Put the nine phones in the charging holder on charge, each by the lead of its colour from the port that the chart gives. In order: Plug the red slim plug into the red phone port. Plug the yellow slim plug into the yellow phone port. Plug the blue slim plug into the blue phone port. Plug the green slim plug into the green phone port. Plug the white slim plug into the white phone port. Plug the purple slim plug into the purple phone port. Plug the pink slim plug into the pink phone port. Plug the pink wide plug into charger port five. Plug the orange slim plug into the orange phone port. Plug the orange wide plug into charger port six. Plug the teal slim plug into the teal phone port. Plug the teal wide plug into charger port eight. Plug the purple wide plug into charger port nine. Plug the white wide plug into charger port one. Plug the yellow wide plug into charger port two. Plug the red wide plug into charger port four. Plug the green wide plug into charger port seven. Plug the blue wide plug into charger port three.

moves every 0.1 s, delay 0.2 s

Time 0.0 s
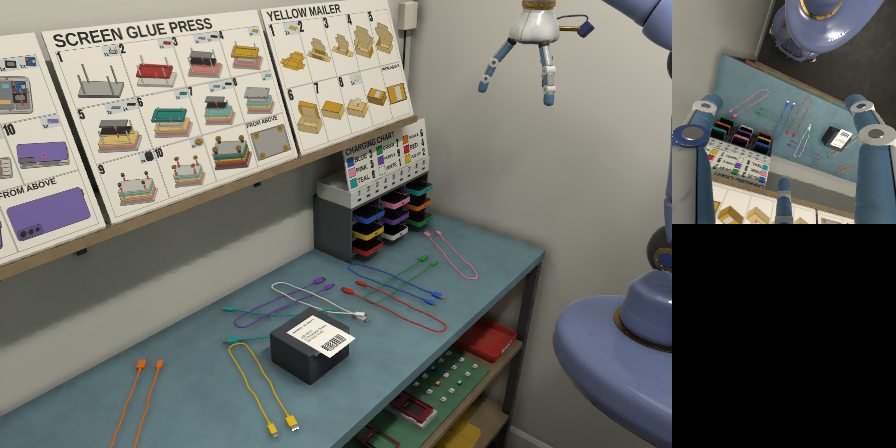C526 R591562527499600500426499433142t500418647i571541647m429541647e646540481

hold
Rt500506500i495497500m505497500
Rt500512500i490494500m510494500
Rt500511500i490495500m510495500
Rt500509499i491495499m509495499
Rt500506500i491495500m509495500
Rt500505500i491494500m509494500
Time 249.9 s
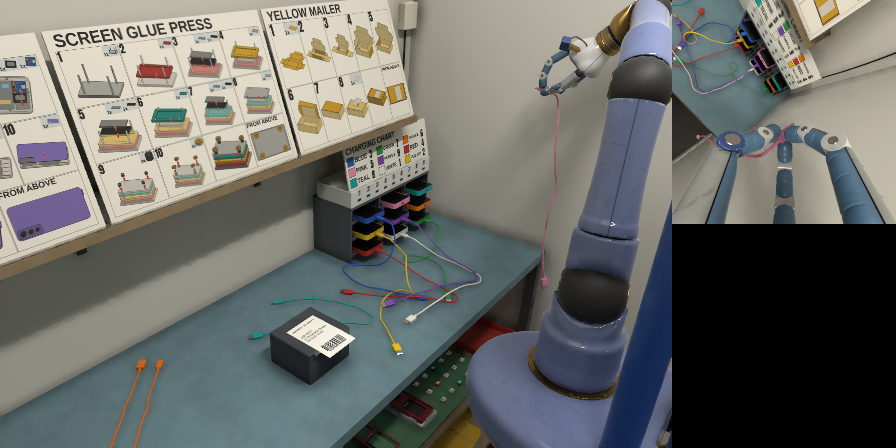C526 R621572575446569548532464588008t500488646i508504644m489508647e620549474

hold
hold
hold
hold
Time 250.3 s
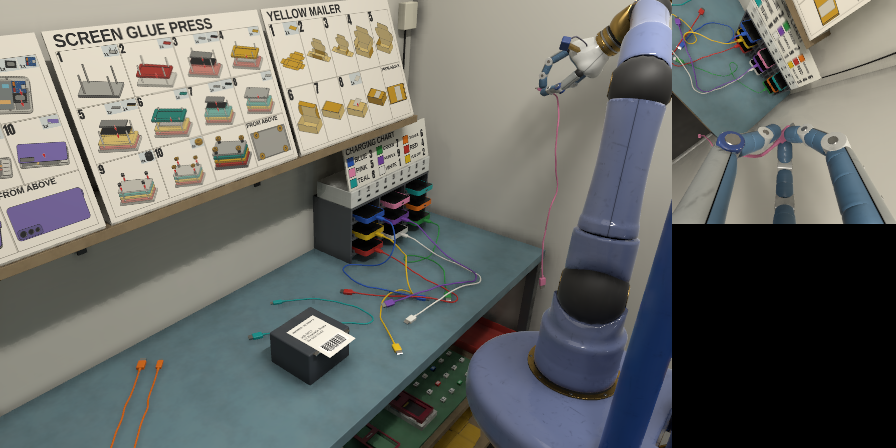C526 R621572575446569548532464588008t500488646i508504644m489508647e620549474

hold
hold
hold
hold
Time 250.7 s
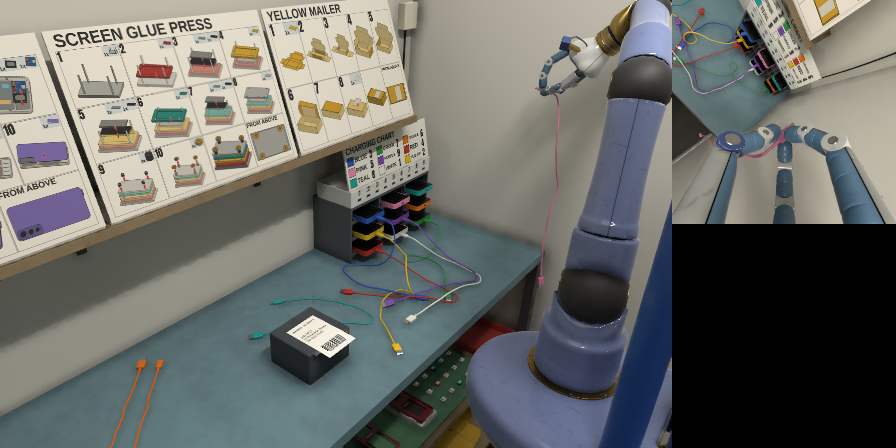C526 R621572575446569548532464588008t500488646i508504644m489508647e620549474

hold
hold
hold
hold
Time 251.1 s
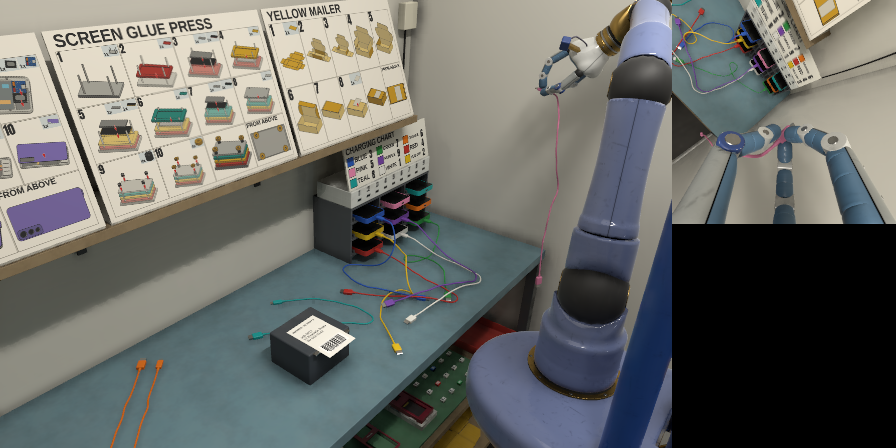C526 R621572575446569548532464588008t500488646i508504644m489508647e620549474

hold
hold
hold
hold
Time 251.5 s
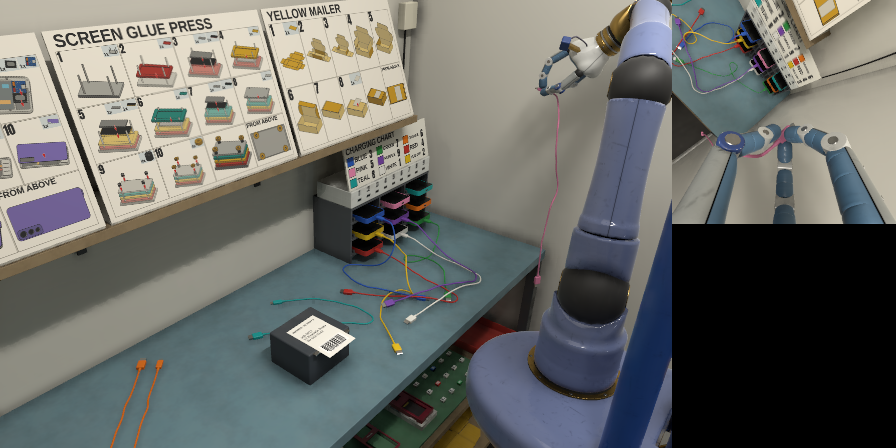C526 R621572575446569548532464588008t500488646i508504644m489508647e620549474

hold
hold
hold
hold
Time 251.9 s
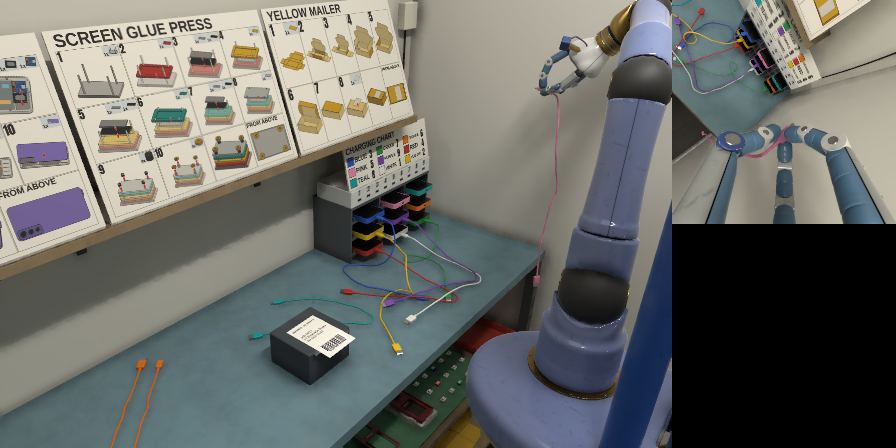C526 R621572575446569548532464588008t500488646i508504644m489508647e620549474

hold
hold
hold
hold
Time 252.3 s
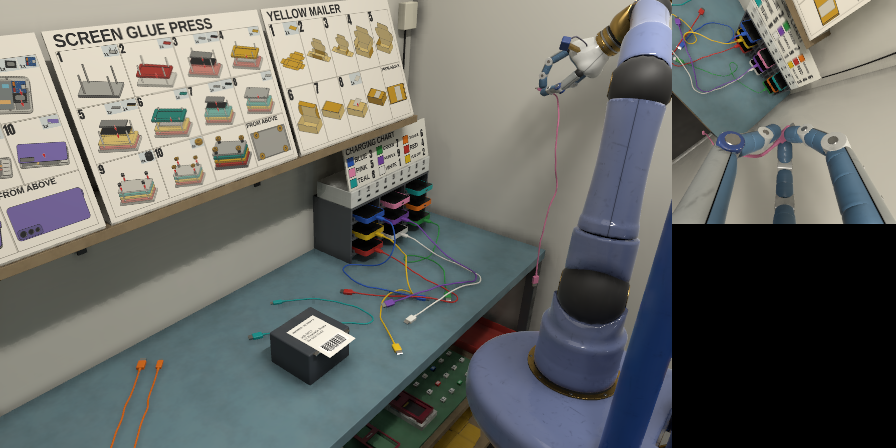C526 R621572575446569548532464588008t500488646i508504644m489508647e620549474

hold
hold
hold
hold
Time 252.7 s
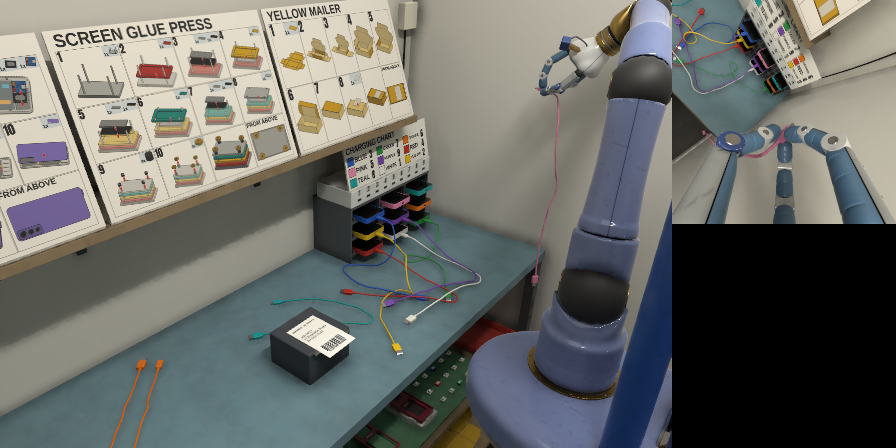C526 R621572575446569548532464588008t500488646i508504644m489508647e620549474

R500489499502500502500
R501477499504500504500
R501471499505500506500
R500470500506499507500m507492495
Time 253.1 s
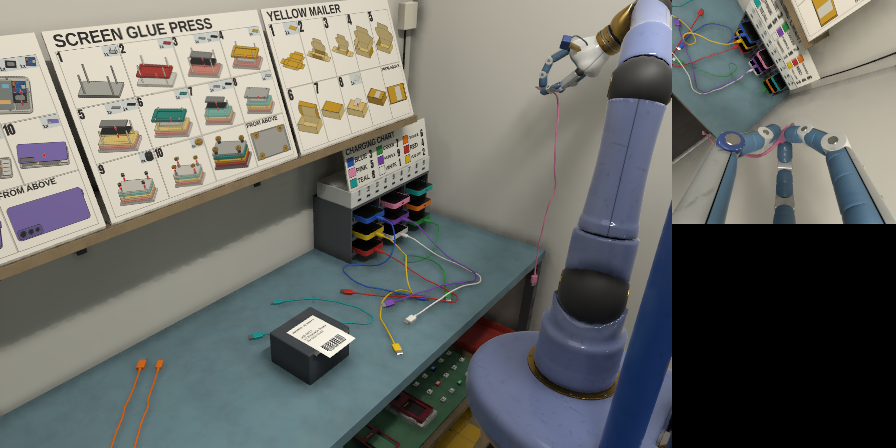C526 R622569575445567550533463587008t500487646i508504644m489508647e620549474

R499472501506499507500t500507497i498499499m508491495
R496478504505500507500t500508496i497498498m509490494
R484488512503500504500t499509495i496498497m510489493
R473496520502501501500t499508496i499500500m508490494
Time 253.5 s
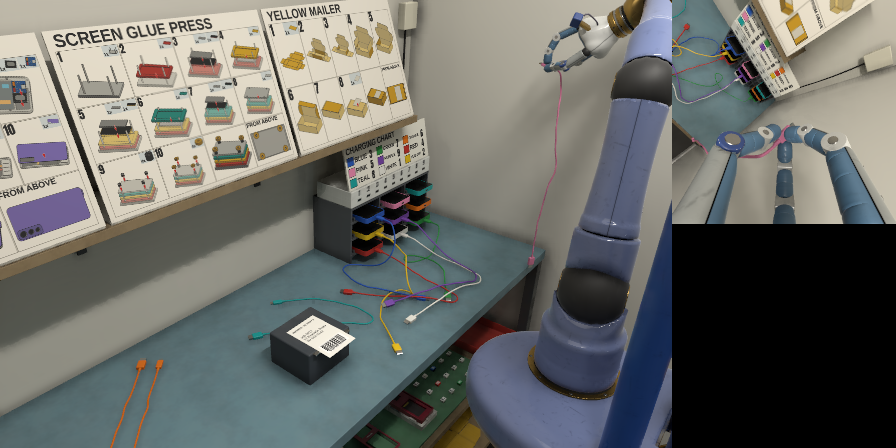C526 R621555576438556555537459583007t500487646i507504643m489508646e622550475

R469500524t499507496i501501501
R469501523t499508496i500501501m510488493
R469502524t499510495i498499499m511488492
R468501524t499511495i496498498m512487491
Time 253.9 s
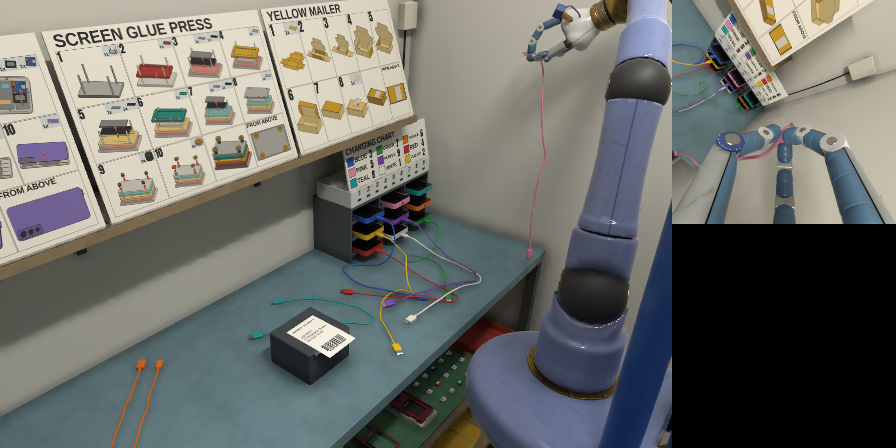C526 R610554584438555556537458583006t500487646i506504643m489508646e620551480

R469502524t499511495
R469502524500501501500t499510495m511487492
R469501524t499510495i499499499m510487492
R469502524501501500500
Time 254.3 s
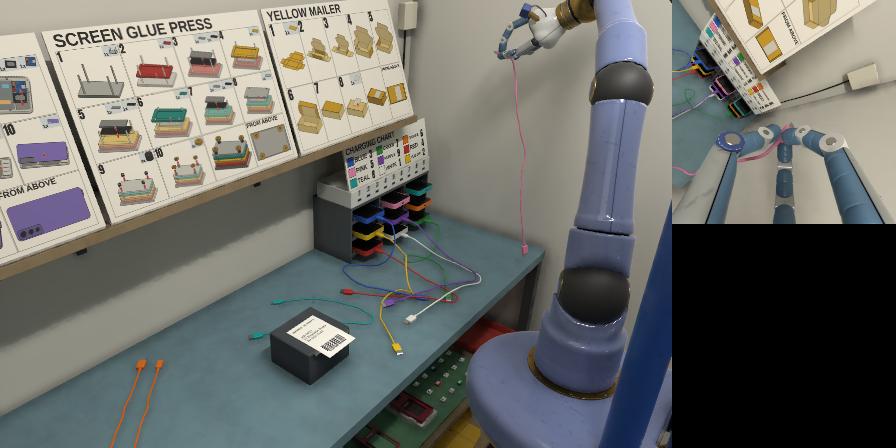C526 R596555595438555556538458583005t500488646i505503642m489507646e617555489

R469502524
R471503522501501500500
R484509512t499510495i499500500
R499515500
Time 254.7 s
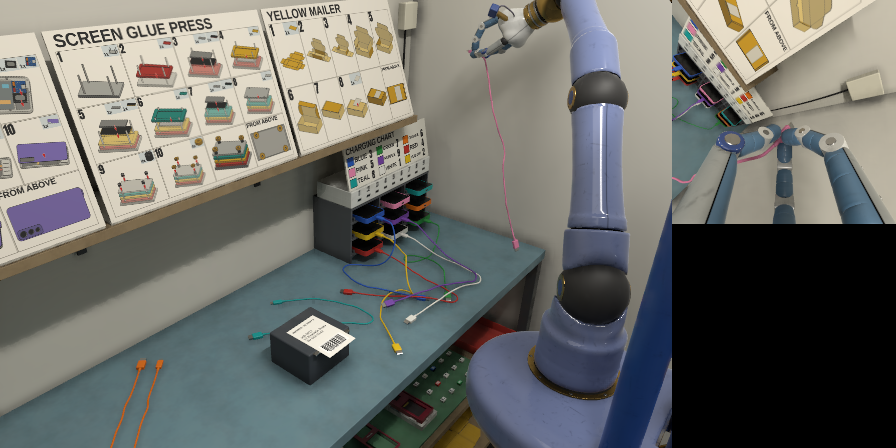C526 R582556606439555557538458582005t500488646i505503642m489507646e612563501

R512520490499500499500
R518524486496500496500
R522524482494500494500t499510495i500501500m510486492
R524523479494500493500
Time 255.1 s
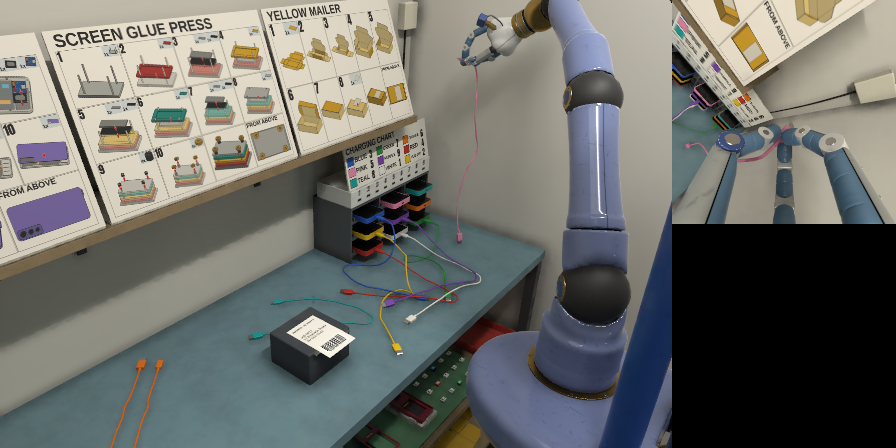C526 R582564605440556556538459583005t500488646i505503642m489507646e613557493

R522525478494500493500
R517528478494500494500
R509531478495500496500
R501533477497500497500t499510494i501500500
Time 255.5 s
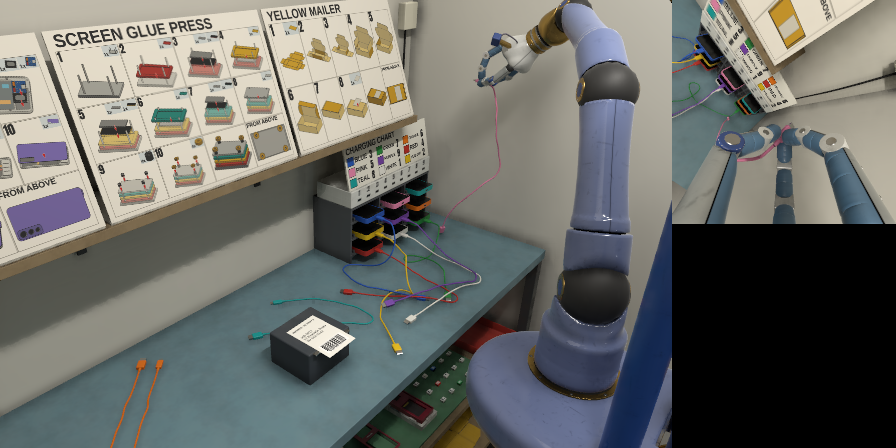C526 R592575596445566551535462586005t500488646i505504642m489507646e613552484

R492532478498500497500
R484530480
R478530484
R475530489498500499500
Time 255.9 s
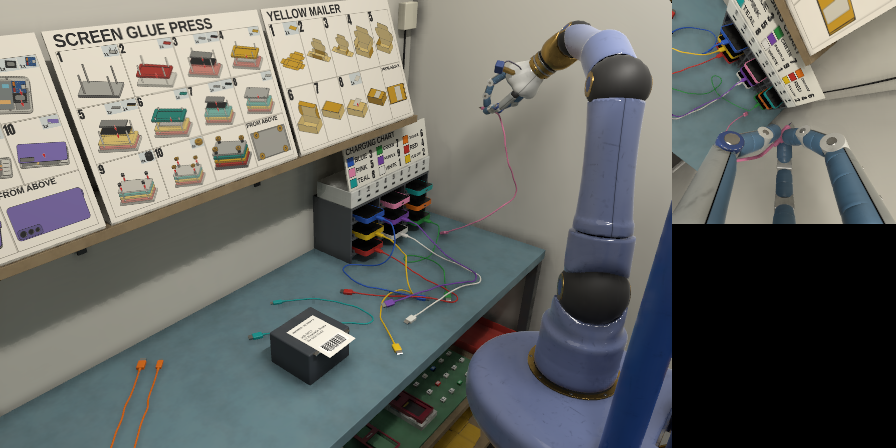C526 R591590586448570549534464587006t500487646i505504642m489507646e611548473

R473530496
R473531503498500498500t499510495
R474531507498500498500
R474530508498500498500
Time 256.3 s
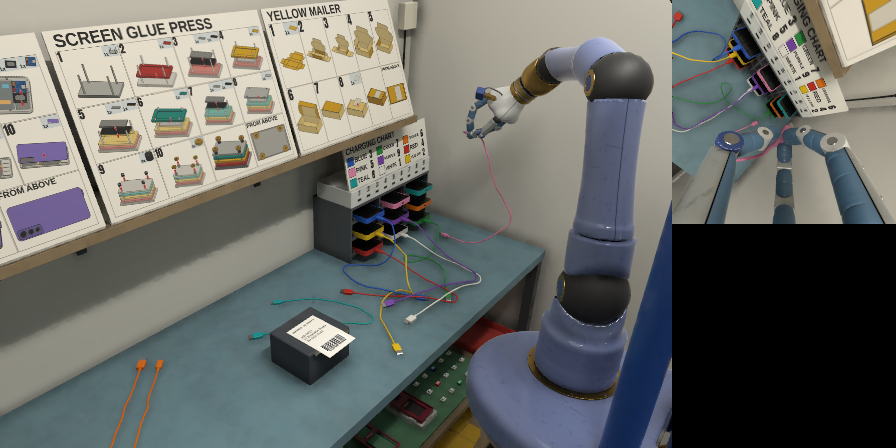C526 R580603583449572548533465588006t500487646i506504642m489507646e608547472

R474530508498500497500
R475532508498500497500
R479534507497500497500t499510495i501500501m511486491
R482535505497500497500t499510495e497509520
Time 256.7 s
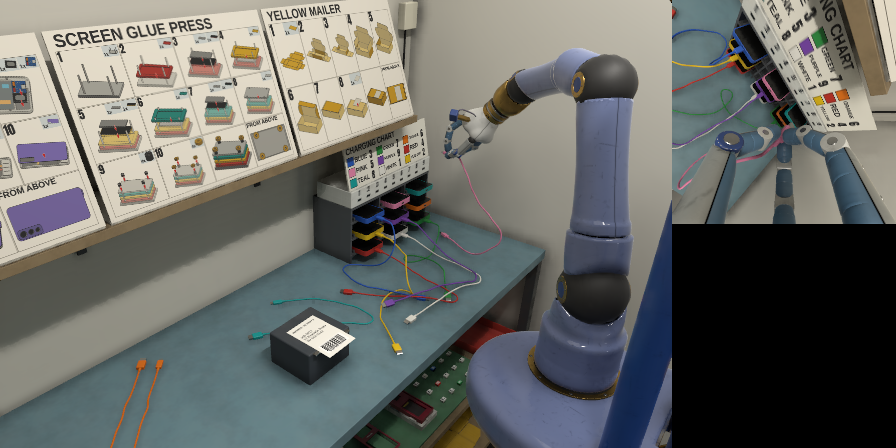C526 R568618587452575545532467589006t500487646i506504642m489507646e605550480

R486537503497500498500
R490539501497500498500
R490539501497500498500
R490538502497500498500
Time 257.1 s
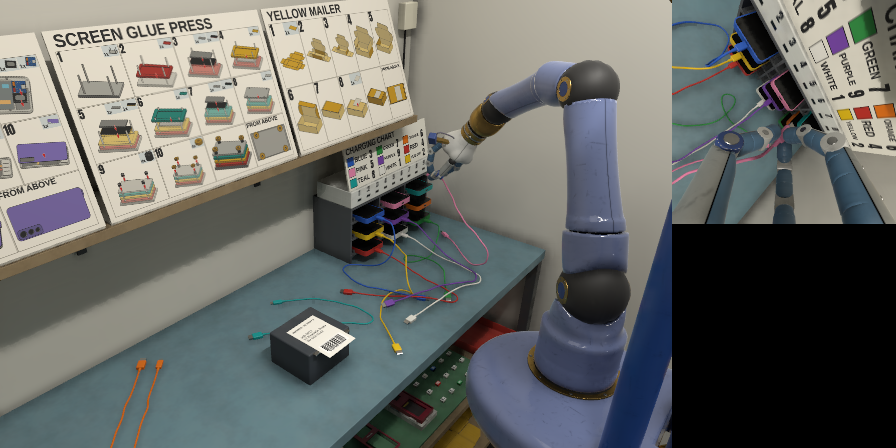C526 R561634589454579541530471591006t500487646i507504643m489507646e604554489

R489533504
R489526507t499510495i494497496m511488492
R491518507
R493512506t499510496i499500500m510487492
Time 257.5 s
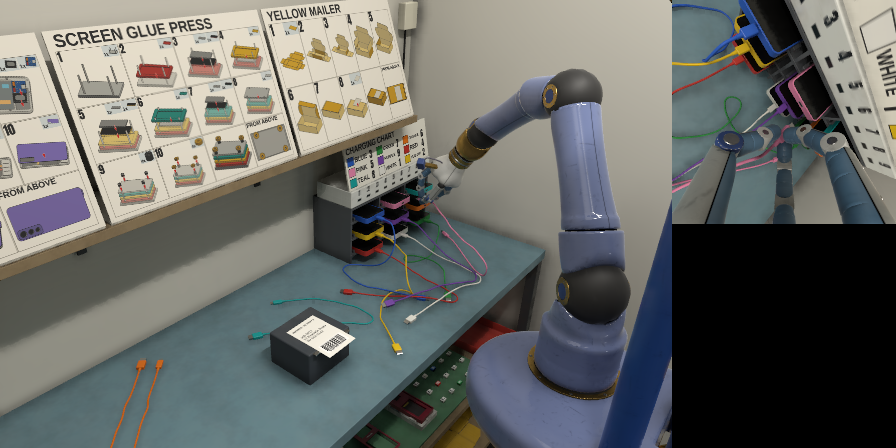C526 R556652591456581538530473592006t500487646i506503643m489507646e602560498

R496506503t499507497i505503503m507490495
Rt499508496
R500499500t499509496m508489494
Rt500506497i501500500m506493496
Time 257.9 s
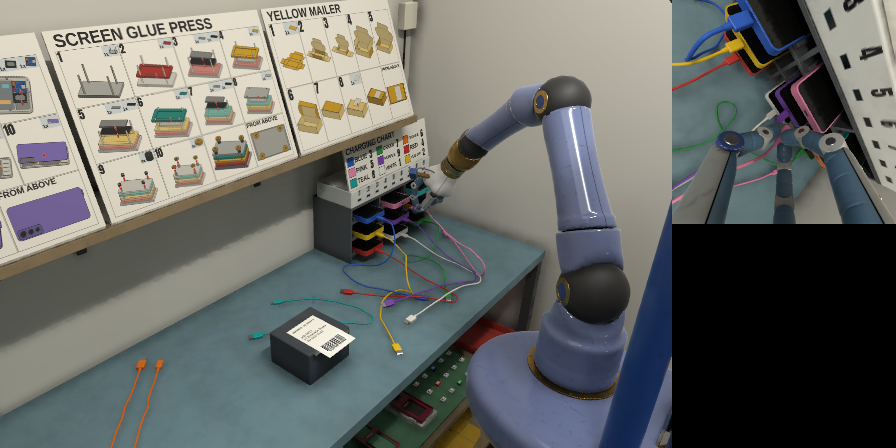C526 R554655592456581538530473592006t500487646i506504643m489507646e601562500

hold
hold
hold
hold
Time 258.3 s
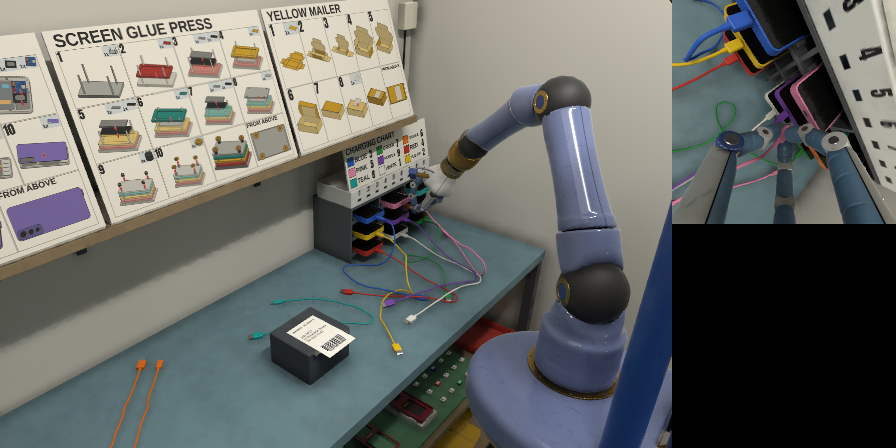C526 R554655592456581538530473592008t500487646i508505643m489508646e601562500

hold
hold
hold
hold
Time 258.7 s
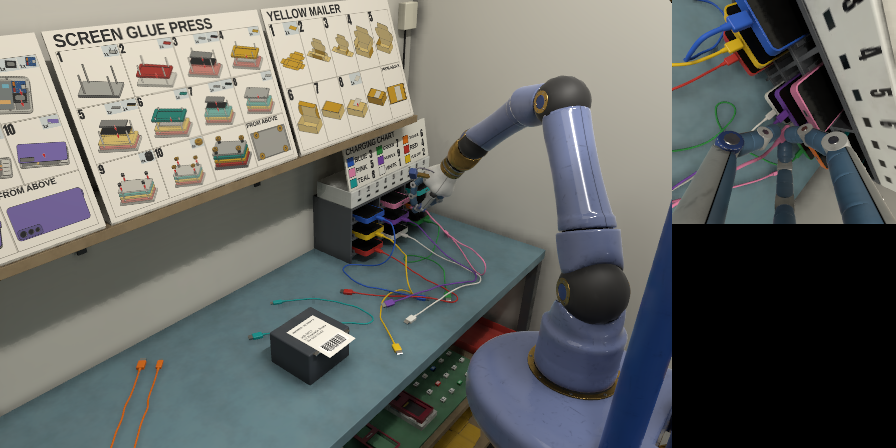C526 R554655592456581538530473592008t500487646i508505643m489508646e601562500

hold
hold
hold
hold
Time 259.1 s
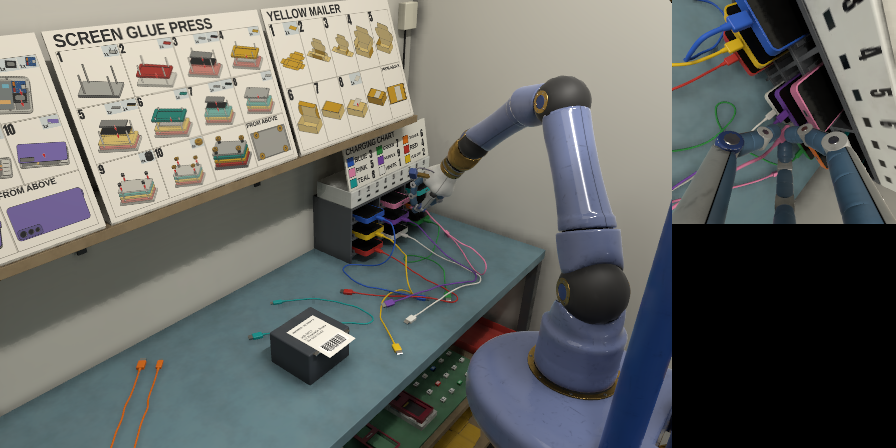C526 R554655592456581538530473592008t500487646i508505643m489508646e601562500

hold
hold
hold
hold
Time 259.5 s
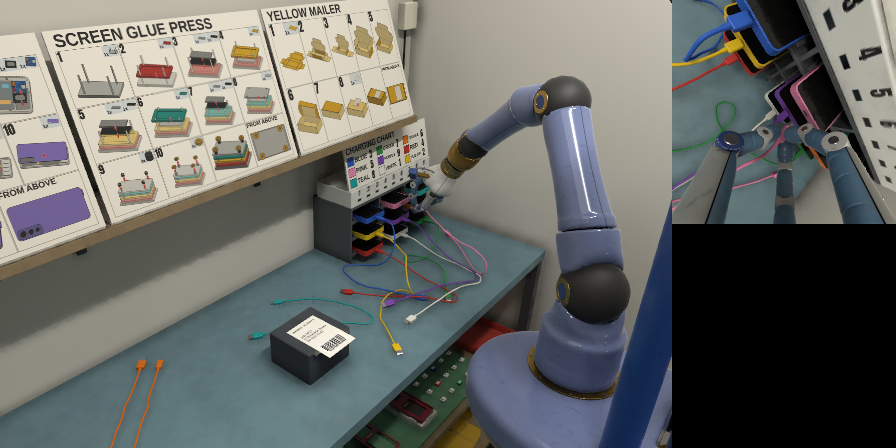C526 R554655592456581538530473592008t500487646i508505643m489508646e601562500

hold
R496499502502500501500
R493498504504501502500
R493498505503501502500
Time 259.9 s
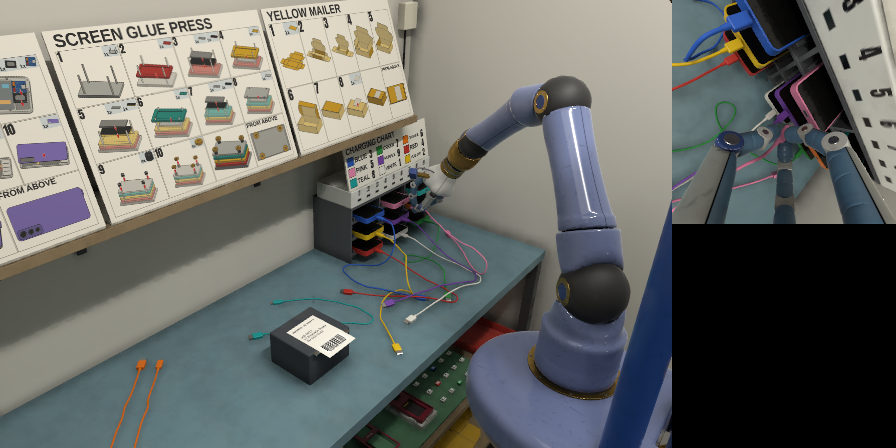C526 R553655592456581539530472591008t500487646i508505643m489508646e601562500

R494499504
hold
hold
hold
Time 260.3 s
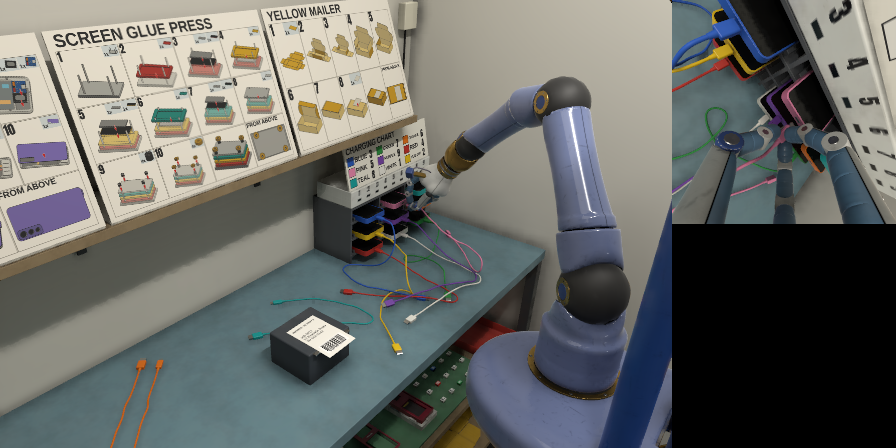C526 R551654594455579542531470590008t500487646i508505643m489508646e600563501

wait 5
R499499500
R498498501500500499500
R497498502
R497500502
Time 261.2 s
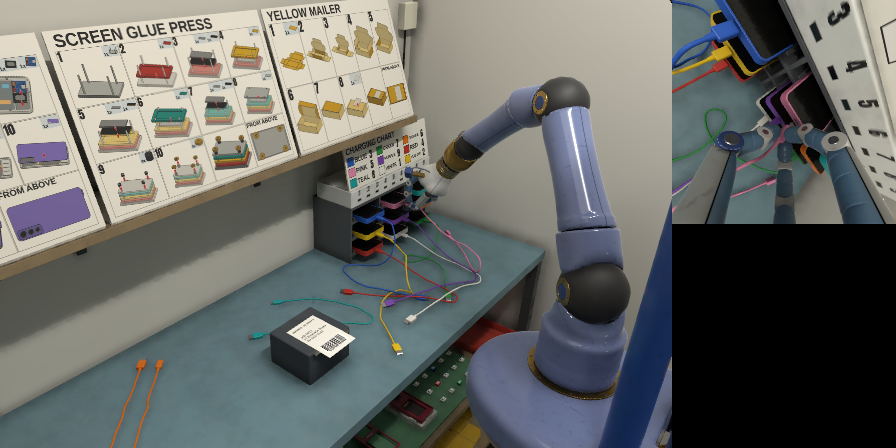C526 R550654595455579542531470590008t500487646i508505643m489508646e600563501

R498501502
R498500502
R498500502
R498500502
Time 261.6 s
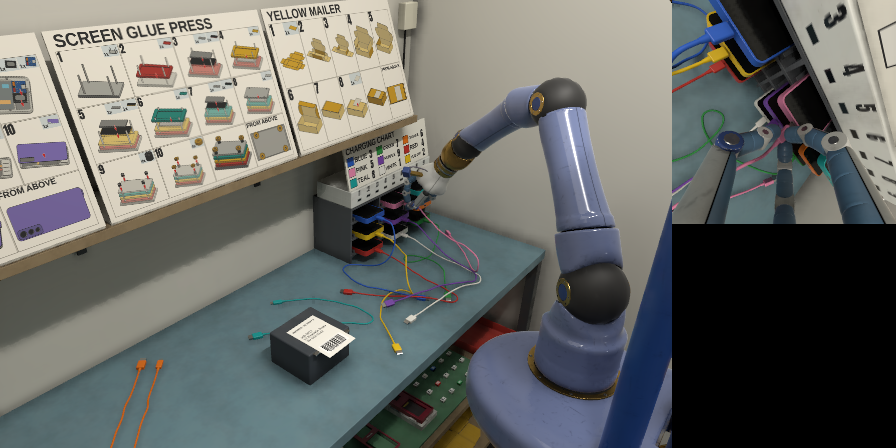C526 R549654595456579542531470590008t500487646i508505643m489508646e599563502

R498500502t500507497i498499499m507491495
R498500502t500509496i497498498m508491494
Ri496498497m510490493
Rt500511495i495497498m511489493
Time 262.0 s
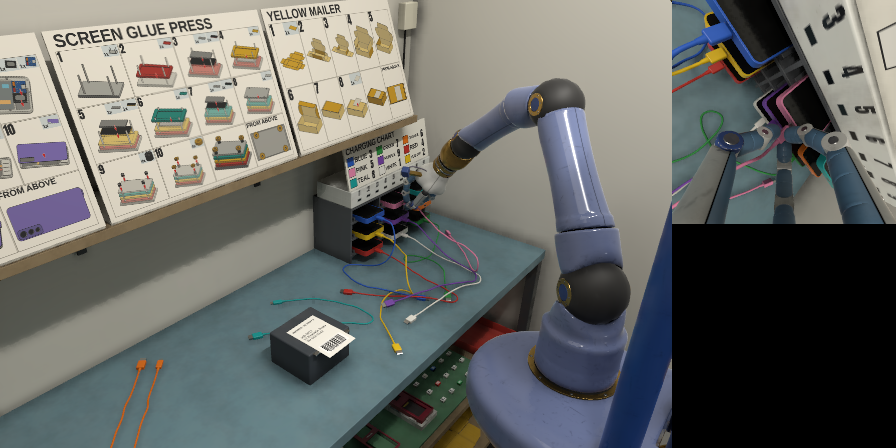C526 R549654596456579542531470590007t500487646i507504643m489507646e599563502

Ri495497498m512488492
Rt500512494m512488491
Rm513488491
hold
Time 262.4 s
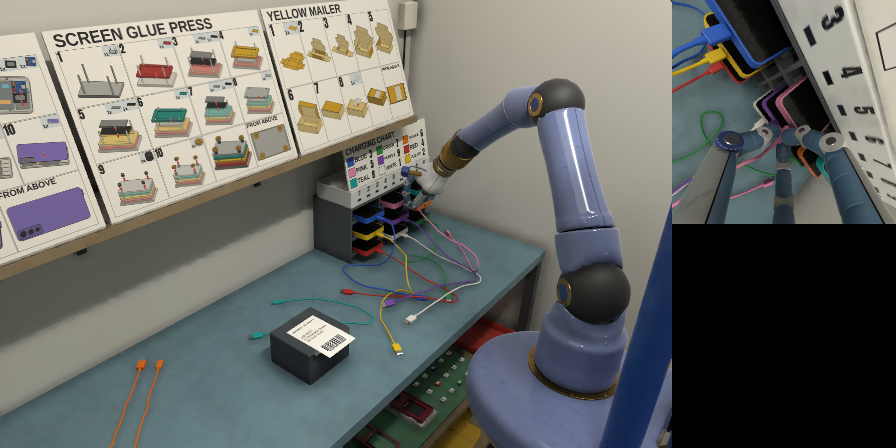C526 R549654596456579542531470590005t500487646i505503642m488506646e599563502

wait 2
R499501502t499513493i496497497m514488490
Ri495497497
R498501503
R497501503
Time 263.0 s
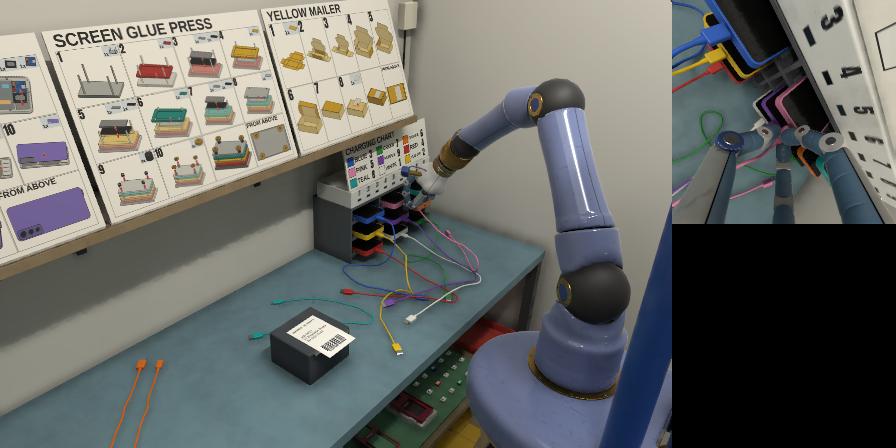C526 R549654596456579542531470590005t500487646i505502642m489506646e599564502

R496502503
R496502504
R495501504
R495501504t499514493i497499498m514488490
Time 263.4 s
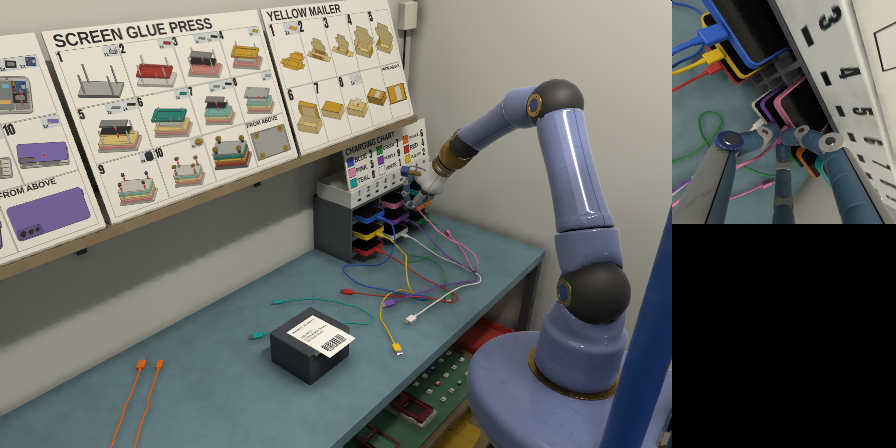C526 R548654597456579542531470590005t500486646i504502641m488505646e598564502

hold
hold
hold
R497501502
Rt499514493i498499499
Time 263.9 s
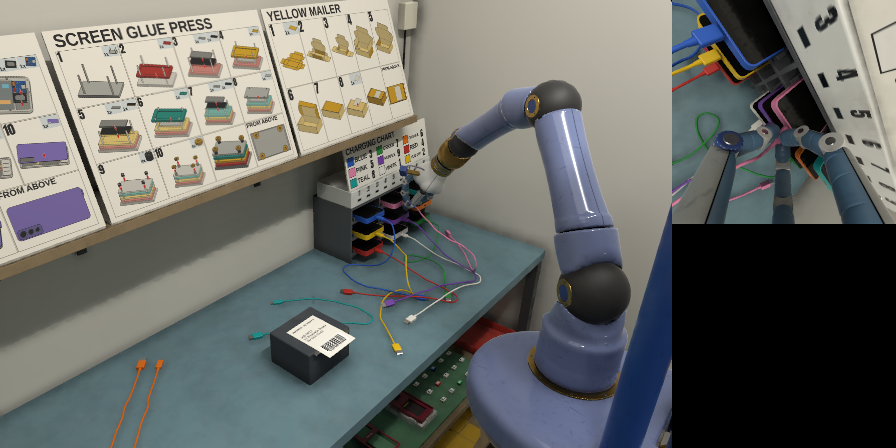C526 R548654597456579542531470590005t500486646i504502641m488505646e598564503

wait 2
R499501501t499514493i499499500
R501500500t499511495i499500500m511491493
Rt500504499i499500500m504497498
Rt500499500i500500499m499500500
Rt500499500m498500500
Rt500498500i502501500m498500500
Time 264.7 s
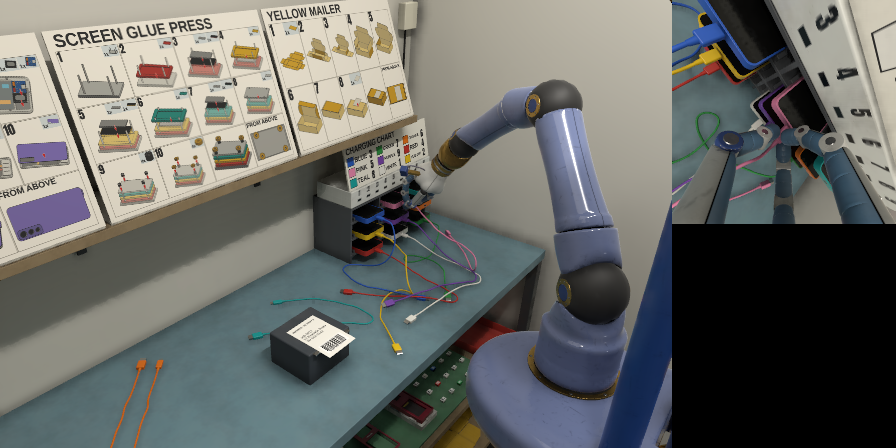C526 R548654597456579542531470590006t500486647i504502641m488506646e598564503

Rt500498499i503502500m498500499
Rt500494500i507504502m495503500
Rt500494500i510506504m494504500
Ri510506505
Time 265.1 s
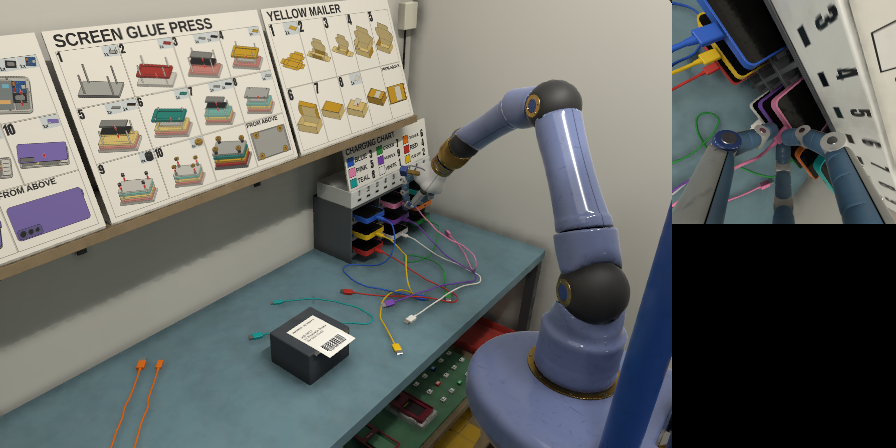C526 R548654597456579542531470590013t500482646i507504641m485507646e598564503

Ri508505504
Ri505503502
Ri503502501
hold
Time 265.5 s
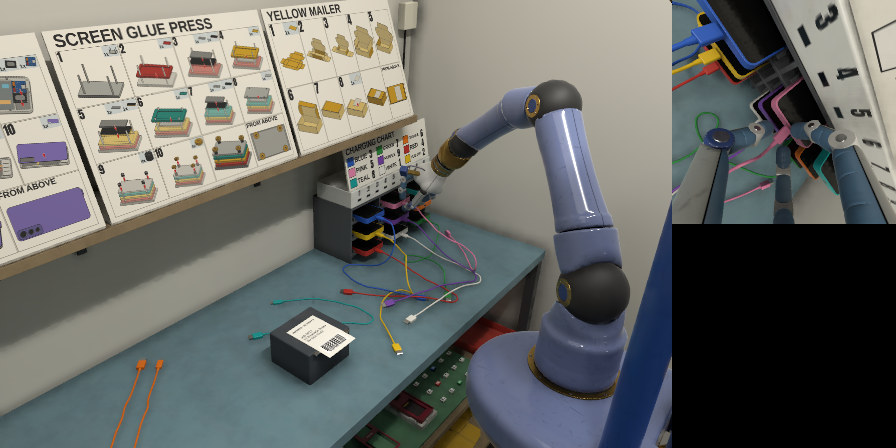C526 R548654597456579542531470590027t500478647i517510646m480511646e598564503

hold
R503500498
R506500495
R509500491
R512500489
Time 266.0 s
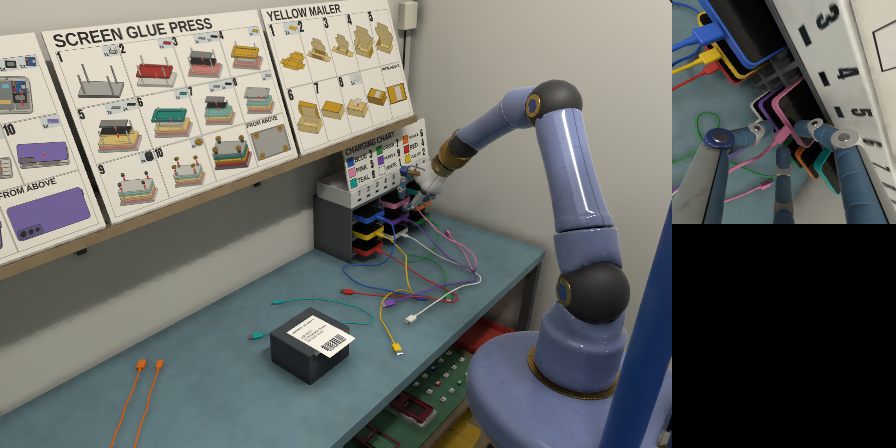C526 R549654596456579542531470590029t500477647i519511646m480511646e599564502

R510500490
R507500493
R503500496
hold
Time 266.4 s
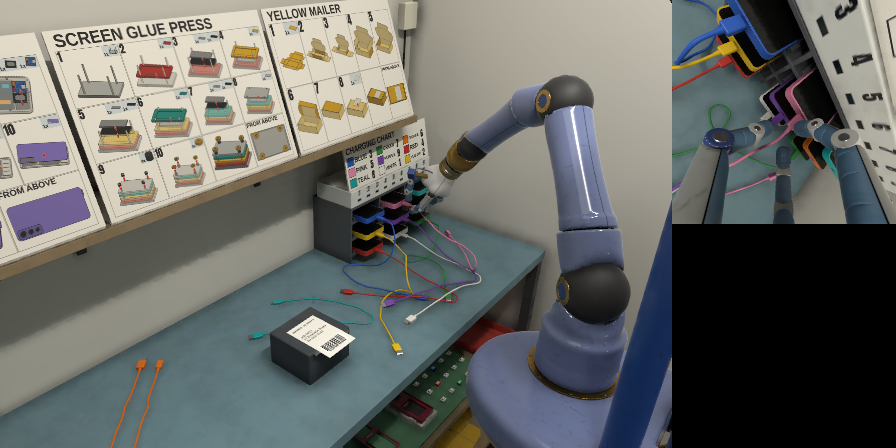C526 R553654592456579542531469590029t500477647i519511646m480511646e602561499

hold
hold
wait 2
R508494495500499500500t500505500i496498500m504499500
R518488491500498500500
